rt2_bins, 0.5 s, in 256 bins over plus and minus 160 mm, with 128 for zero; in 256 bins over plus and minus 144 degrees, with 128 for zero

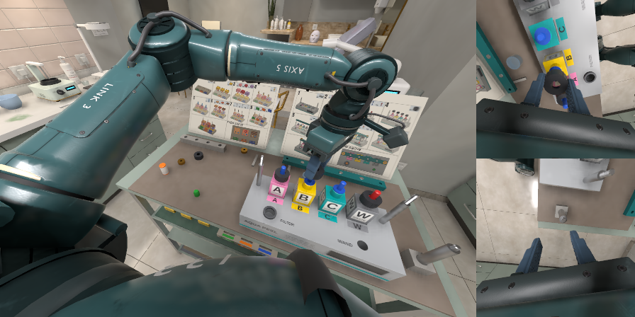R 350 -353 225, 0 0 -100, 94 33 0, 49. L 417 -51 198, 0 1 -100, -86 52 0, 36. Base. Camera 107 29 478, 68 26 -68, 36 -93 0

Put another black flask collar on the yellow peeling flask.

0 128 128 128 128 128 128 141 128 128 121 128 128 128 194 128 128 128
